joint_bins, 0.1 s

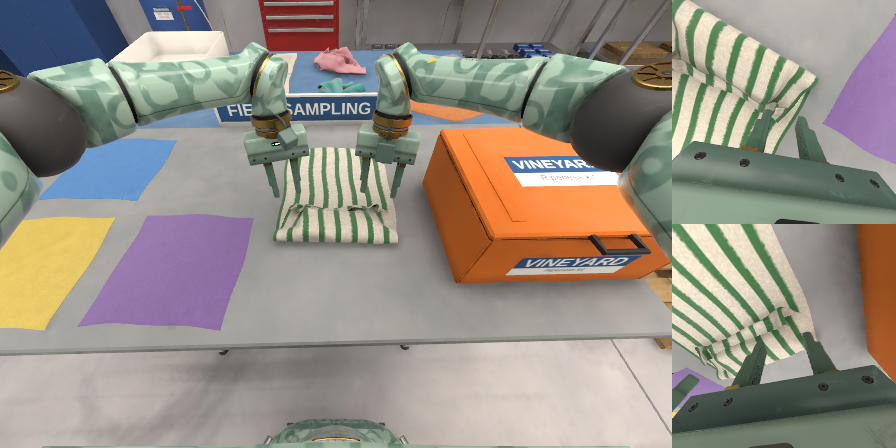R joints 104 12 -108 58 -97 103 24, 565 -90 80, -23 7 -97, -25 -97 -1, 52. L joints 103 15 -105 61 -101 104 25, 564 103 81, -22 -7 -97, -25 97 -2, 34. Torso joints 291. Base. Head 0 52. Camera 161 0 470, 62 0 -78, 0 -100 0

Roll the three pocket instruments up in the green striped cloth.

129 134 131 141 125 121 152 132 128 135 132 141 125 122 151 91 128 128 128 128 128 128
